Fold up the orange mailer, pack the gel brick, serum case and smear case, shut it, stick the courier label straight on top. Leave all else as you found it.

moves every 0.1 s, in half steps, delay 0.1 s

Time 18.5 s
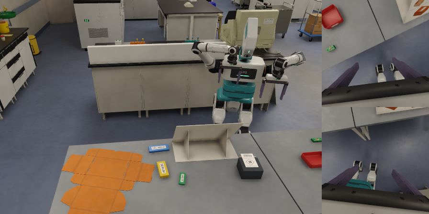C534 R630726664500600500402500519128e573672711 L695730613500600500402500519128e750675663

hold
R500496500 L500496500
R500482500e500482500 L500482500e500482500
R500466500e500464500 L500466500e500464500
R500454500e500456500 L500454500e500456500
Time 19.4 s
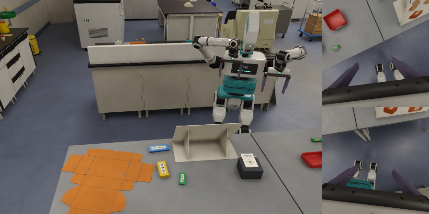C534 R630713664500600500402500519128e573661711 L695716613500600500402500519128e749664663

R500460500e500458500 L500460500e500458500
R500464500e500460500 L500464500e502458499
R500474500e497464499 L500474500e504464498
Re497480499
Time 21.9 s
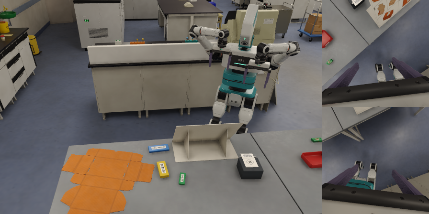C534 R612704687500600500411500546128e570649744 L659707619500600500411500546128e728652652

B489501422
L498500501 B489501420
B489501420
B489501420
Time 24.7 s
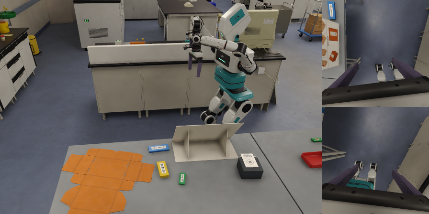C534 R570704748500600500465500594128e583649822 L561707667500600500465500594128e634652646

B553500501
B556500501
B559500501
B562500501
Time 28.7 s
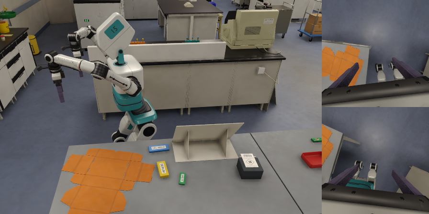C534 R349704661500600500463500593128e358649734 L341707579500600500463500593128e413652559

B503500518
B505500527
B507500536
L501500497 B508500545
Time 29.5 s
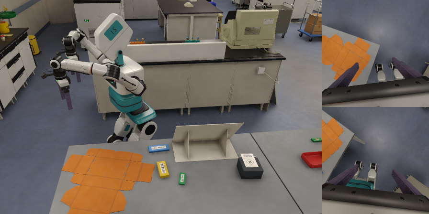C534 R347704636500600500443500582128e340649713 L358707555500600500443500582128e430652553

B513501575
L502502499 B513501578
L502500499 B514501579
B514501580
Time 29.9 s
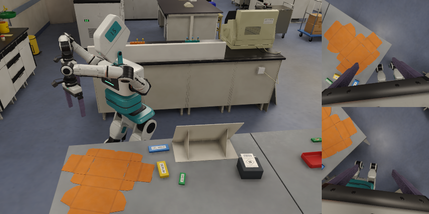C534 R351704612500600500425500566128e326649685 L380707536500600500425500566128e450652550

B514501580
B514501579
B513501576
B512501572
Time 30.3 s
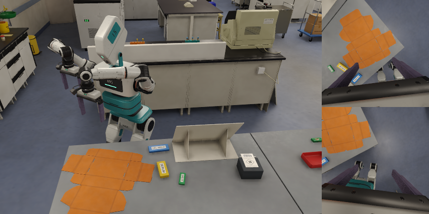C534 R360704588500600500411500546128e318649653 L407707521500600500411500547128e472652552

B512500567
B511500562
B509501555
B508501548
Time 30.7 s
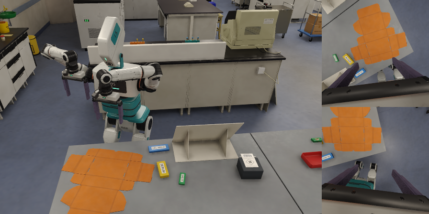C534 R371704571500600500404500528128e318649625 L431707515500600500404500528128e489652558

B507500540
R498500501 L498500501 B506500531
B504500522
L498500501 B502500512
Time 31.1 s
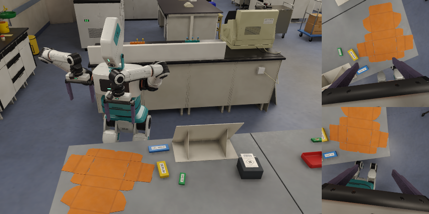C534 R379704562500600500401500517128e321649609 L445707513500600500401500517128e499652563

L498500501
R498500501
R498500501
hold
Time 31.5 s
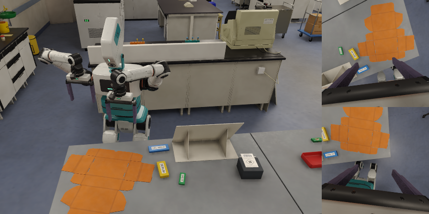C534 R380704562500600500401500516128e321649606 L446707513500600500401500516128e500652564

hold
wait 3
R516546491500528500492 L494550492506468504475
R531592485497556499484e513500484 L487598484513438510460
R537610480497566499500e522498480 L487622479514426512460
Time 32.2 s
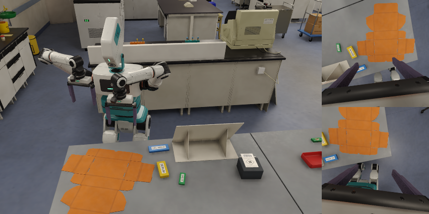C534 R383710561500600500405500530126e322649605 L445714512498600503400498500128e500653563

R538606482497568497488e528496473 L486618482514424512460
R537606485497568497500e536496468 L486614482514426512460e519552468
R536606483497568497492e546496464 L484614478514426512460e523564467
R535608481497568497500e554500458 L484616478514426512460e521562472
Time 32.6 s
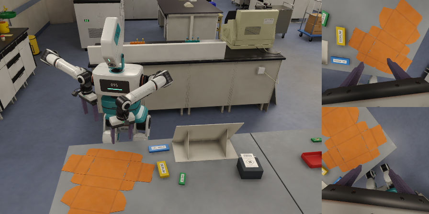C534 R390734557500600498432502573095e328649599 L442740508486599509416493446088e503663556

R535606481497566497491e561502455 L484614476512426512460e520566476
R536606483497566497500e571506453 L482614477512428512460e515566479
R538606482497566497494e581512451 L475612476512432512460
R544602480497562497500e590520450 L453602476512448512460
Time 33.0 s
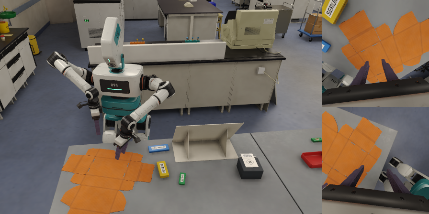C534 R398758553499600496476503597080e342649589 L438765503473596508458496409048e507678550

R552598478497552497500 L432592478510466513460
R565588475497536499500 L418584480505480513500
R579576471497522499500e584558452 L416576481504488514460
R587570470497512499500e558582447 L445560488501494508480
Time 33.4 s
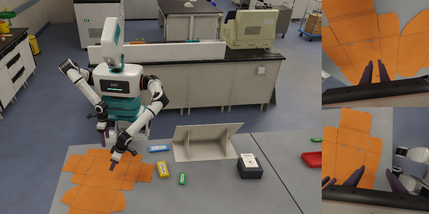C534 R411778548498600496510504599080e362656578 L424785499463592507481500402009e498692545

R586566473497508499500e536600446 L479544496
R571552477497506499500e522590458 L497530497
R551536483497504497500e513570473 L500524500498500501500
R528518488e504538488 L503520501
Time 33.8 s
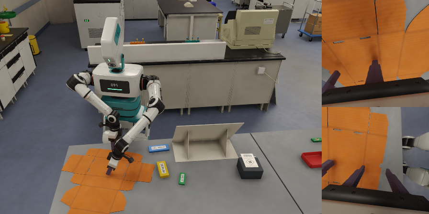C534 R427791543498600495516505599080e372676567 L419794497460592507483500401000e492701543

L503520503
R501500497500500500500 L503522503
hold
hold
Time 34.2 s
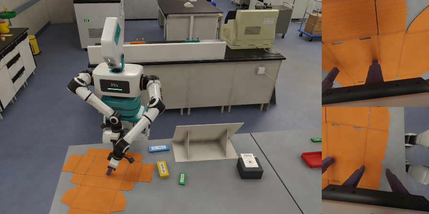C534 R429792542499600494517506598080e373680566 L419795497459591506483499401000e492702543

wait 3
R498502496
hold
R498502496
hold
hold
R482500514e478498498 L484522520
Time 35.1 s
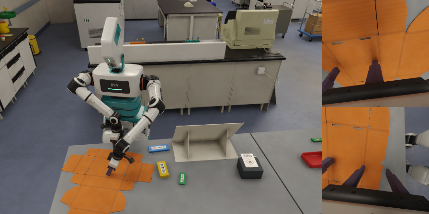C534 R429792542499600494517506598080e373681566 L419795497459591506483499401000e492702543

R465500530e456494499 L467522535
R456502536e453488502 L451522549
R458502535e466482506 L450522551
R466500527 L455522547
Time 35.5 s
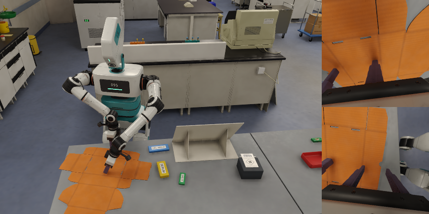C534 R422792548499600494517506598080e366679565 L413795502460591505484498401000e491699543

R475500519 L462522540
R487502510 L478522526
L495522513
hold
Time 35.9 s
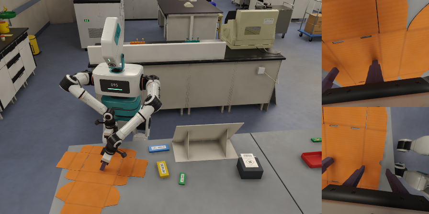C534 R418792552499600494517506598080e362677567 L408795507460592505484498401000e487697543

hold
hold
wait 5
R500506494500498500500 L501526508504498498500
R499512487 L501530508504496498500
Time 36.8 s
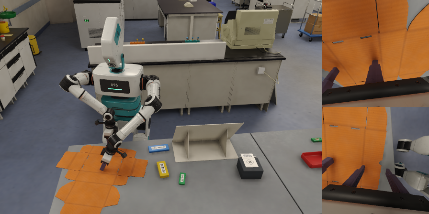C534 R418792552499600494517506598080e362677567 L408795507460591505484499401000e488698543

R500516485500498500500
R500518485500496500500 L502532510
R499514487 L504536509
R498508490 L505540511
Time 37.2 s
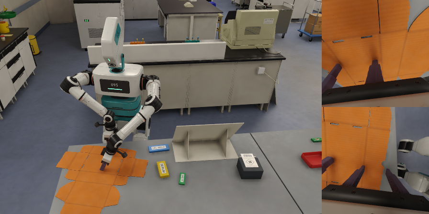C534 R418795550499600494515506599080e362679566 L408795507459591505486499401000e488698543

R498506490
R498504484 L505540513
R499502481 L506540515
R499502483 L505542517
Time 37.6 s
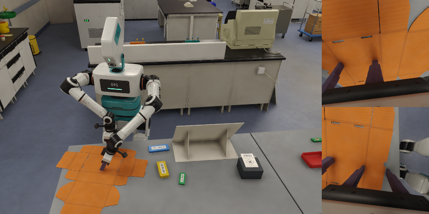C534 R417796548499600494514506599081e362681565 L408795507458591504486498401000e488698543

R498502479 L506542519
R497502477 L506540524505502496500
R496500476
hold
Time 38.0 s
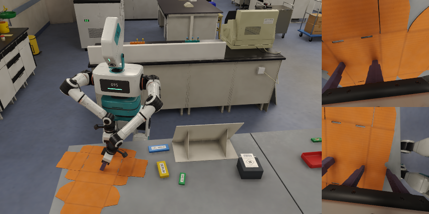C534 R417796547499600497514504599082e362682565 L408795507458591503487497401000e489697543

R496496476
R498492475
R498488475
R498486475
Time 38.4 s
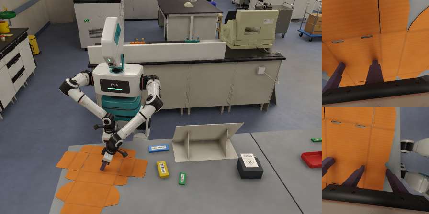C534 R417796547499600497514503599082e361682565 L408795507458591502487496401000e489697543

R497484473
R497480473
R496472469
R496468465489502500500
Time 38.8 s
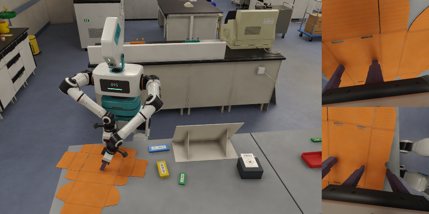C534 R417793547499600497514503599082e360681565 L408795507458591502487496401000e489697543

R495462461481502501500 L507540521
R495458457475500502500
R494458450471500503500 L506540519
R493462447471502503500e518450523 L505538517
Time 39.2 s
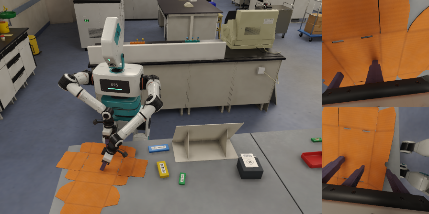C534 R417785544498599490514510599082e360674568 L408795507458591502487496401000e489697543

R492468440469502504500 L504538516
R492474434471500503500
R490486430475500502500 L504536514
R491502432483502501472
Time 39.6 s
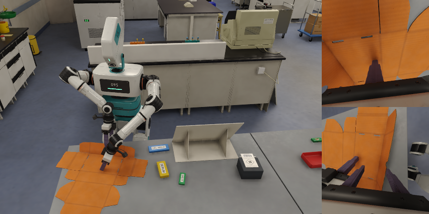C534 R416776536496596474513527595081e362666572 L408795507458591503487497401000e489698543

R492524445 L503534512
R496542460494500500460 L502534510
R497554473494500500460 L502532510
R499556481e512536482
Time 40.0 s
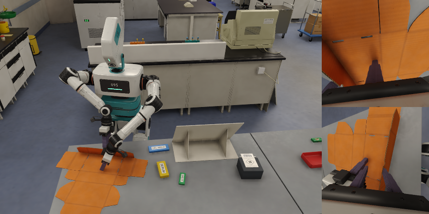C534 R414777526495595468513533594044e362668571 L408795507459591504487498401000e488698543

R499554481e499550477
R496550474e488558477
R497550477e487558479
R496556480e496550484
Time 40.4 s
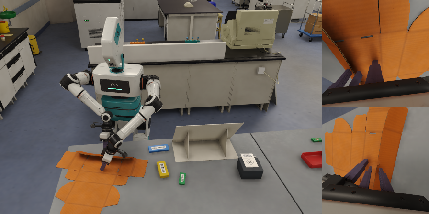C534 R414785522495594466514535593027e362676567 L408795507459591504487498401000e488698543

R496554484
R496556486
R497554488
R498540494
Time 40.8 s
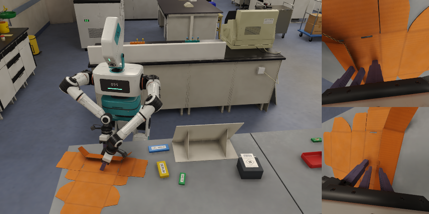C534 R414788520495594466514535593026e361681565 L408795507459591503487497401000e488698543

R502492516
R505458537502500499500
R508444560510500498500
R504450572521500498500
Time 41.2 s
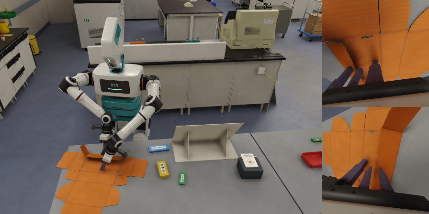C534 R414785523495594466514534593027e360678566 L408795507459591504486498401000e488698543

R476452573529500497500
R447452574533500495497
R433480584531500496500
R430514592525500498493e426498525
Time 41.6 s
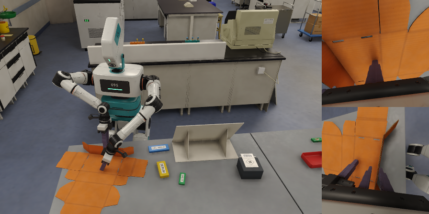C534 R409774539498599484514516598027e348672571 L408795507459591504486498401000e488698543

R426534587520500496500e425506527
R417540571515500494500e414516534
R408546554510500492500e397534545
R404544536504500490500e379566559
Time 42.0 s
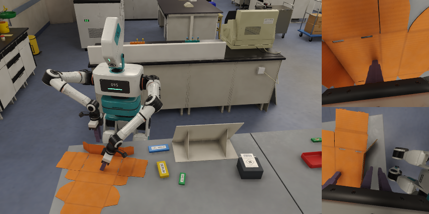C534 R393779558502600498514502599020e330673577 L408795507459591504486498401000e488698543

R420536522501500491500e394570562
R441528514500500494500e427554554
R470516506e468532526
R491506499
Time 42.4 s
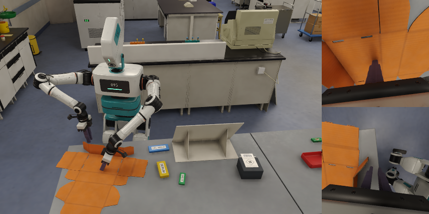C534 R376787564509600498514500599020e308686590 L408795507459591504486498401000e488698543

hold
hold
hold
hold
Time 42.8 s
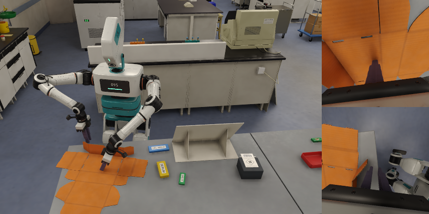C534 R375787564509600499514500599020e307687591 L408795507459591504486498401000e488698543

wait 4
R478504464
R462506429
R465504426
R479502439500500500522
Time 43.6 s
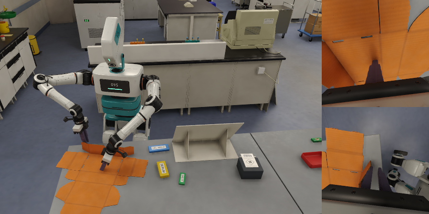C534 R371788557509600499514500599020e307688592 L408795507459591504486498401000e488698543

R495502452
R509504459500500500540
R527504465e532498467
R541502468e537492465
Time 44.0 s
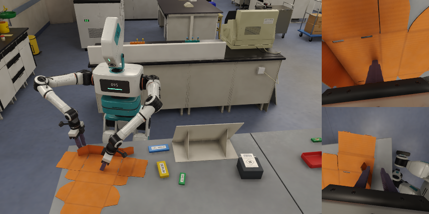C534 R370788547509600499514499599051e309689588 L408795507459591504486498401000e488698543

R551500477498500501492
R554502484500500500472
R553502487
R550502490499500498461
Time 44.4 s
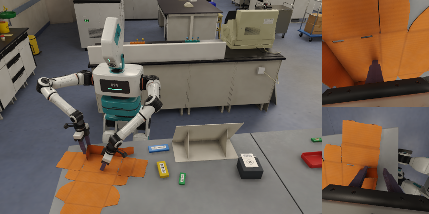C534 R379788542508600499514500599056e318689580 L408795507459591504486498401000e488698543

R544504497
R539502499
R529502501
R519502503
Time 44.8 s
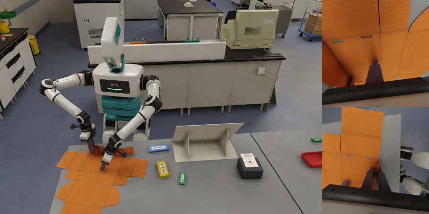C534 R389788541508600499515500599017e324689575 L408795507459591504486498401000e488698543

R510502504
R500502500500500500523
R480502489
R457502481500500500539
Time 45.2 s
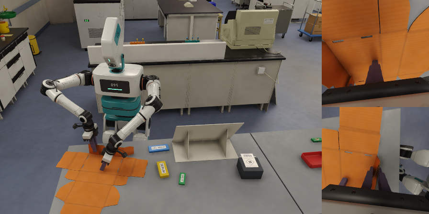C534 R392788542509600498515500599017e326689575 L408795507459591504486498401000e488698543

R436504488
R422504496503494501492
R407498480502468510500e466496527
R399494455501440517465e486494512
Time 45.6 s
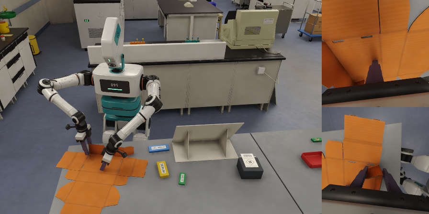C534 R379788540509600499513500599056e318690580 L408795507459591504486498401000e488698543

R415498436499420513500e494522500
R434506426500408506460e498540494
R443508422501404502480e511534485
R449508419499404503490
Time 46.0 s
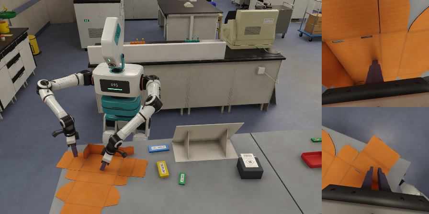C534 R361787528501600500458500591010e315694581 L408795507459591504486498401000e488698543

R459516413498404501500
R468528407500406500500
R481534417498422501500
R494534433498442501500
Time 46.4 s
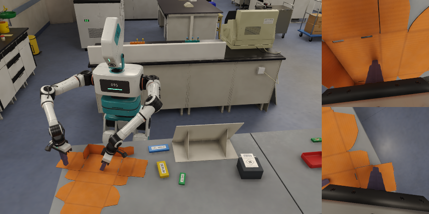C534 R351790510501600501409500542000e323701575 L408795507459591504486498401000e488698543

R502530458498466501500
R509524479
R515516489
R519508494
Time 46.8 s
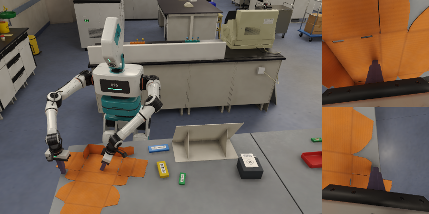C534 R351796500501600501401501515000e332708569 L408795507459591504486498401000e488698543

R516498496
R509486496
R514472496
R520462496
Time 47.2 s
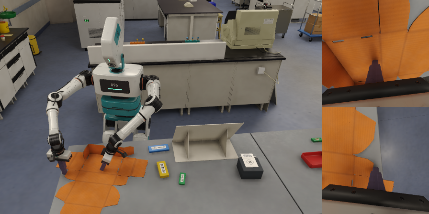C534 R353795500499600500401499515000e333708569 L408795507459591504486498401000e488698543

R532456493499498498500
R546454492
R563464489
R573478487
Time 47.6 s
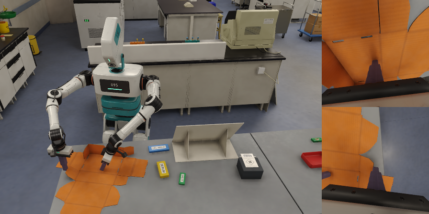C534 R357785499498600500401498515000e334702568 L408795507459591504486498401000e488698543

R581496486
R579514487
R569532489
R560528488
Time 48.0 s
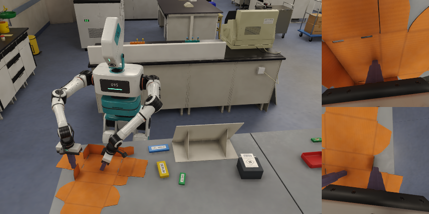C534 R372781497499600500401499514000e344702565 L408795507459591504486498401000e488698543

R550538490
R540544492
R526544494
R516540496
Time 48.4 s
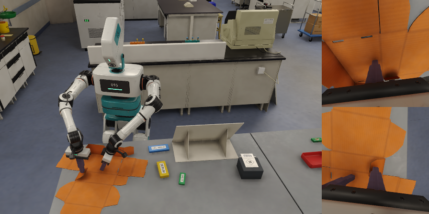C534 R383789496500600500401500514000e354707563 L408795507459591504486498401000e488698543

R507528497
R501512497 L504530509
R480476500 L514502503
R457432505500500500510 L531462496
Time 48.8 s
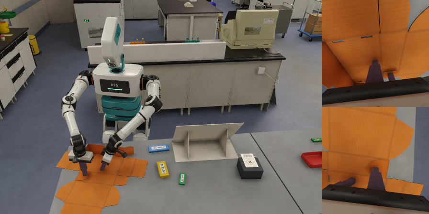C534 R385794495500600500401500514000e356710563 L408795507459591504486498401000e488698543

R449410523500500500509e424430516 L542428508501502491500
R458414546500500500532e420428522 L548418538498500484512
R493452566 L554432562498500479500e538418523
R536494580502500499526 L555442575497500477518e543436525
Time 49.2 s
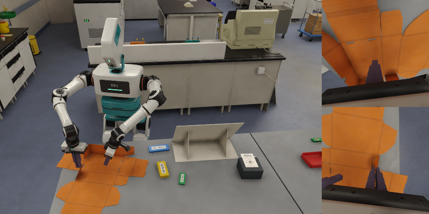C534 R376778500500600499401500514010e341697566 L416783510465593505486500401000e495686546

R553542575 L555452581499500477500e536442528
R545574555 L554454584499500477500e529448529
R532584536 L550468590500502478500e527454528
R523570523 L546488596499502483500
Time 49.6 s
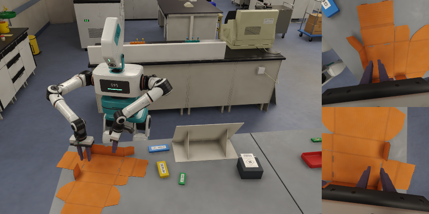C534 R385784515500600499401500514036e336696568 L428771527480598502486499401018e503673552

R512548512 L547508597499500487500e525480518
R504534505 L546524594501500491500e531500511
R503526501 L549548571502500495500e536530498
R501522502 L556570540e550566490
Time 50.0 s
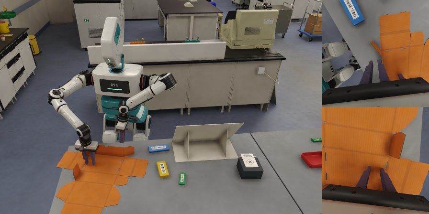C534 R388796519500600500401500514036e337702567 L438772548490599501485499401018e509667556

R501522502 L551572518501500497500e554582488
L538560504e541570494
L521536498e521540498
hold
